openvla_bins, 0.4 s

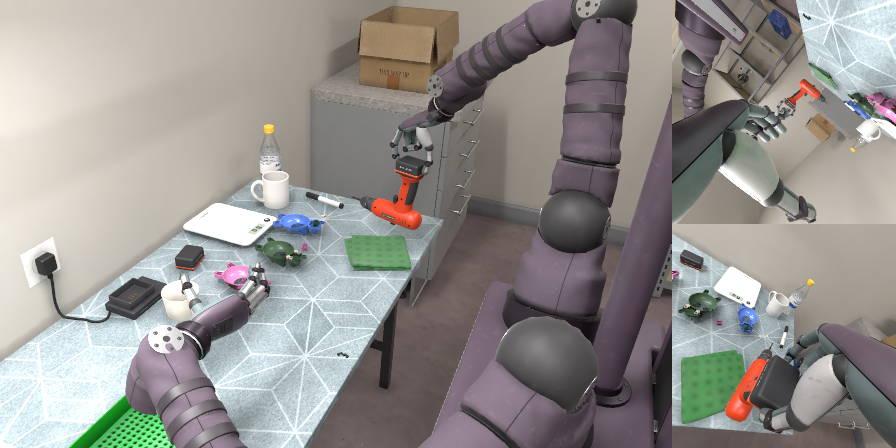R 191 -148 1434, -1 87 49, -75 -33 57, 40, tips 16 4 140, 16 80 141, 6 38 65, -9 37 57, -23 36 52. L -209 98 1028, -23 -62 75, -95 -1 -30, 102, tips 15 17 139, 21 -100 141, 4 -100 140, -12 -101 136, -28 -103 121. Camera 1505, 2 -87 -50

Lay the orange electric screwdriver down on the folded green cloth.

128 128 128 128 128 128 55 128 128 128 128 128 128 128 128 128 128 128 128 128 128 128 128 128 128 128 128 128 228 128 128 128 128 128 128 128 128 128 128 128 128 128 128 128
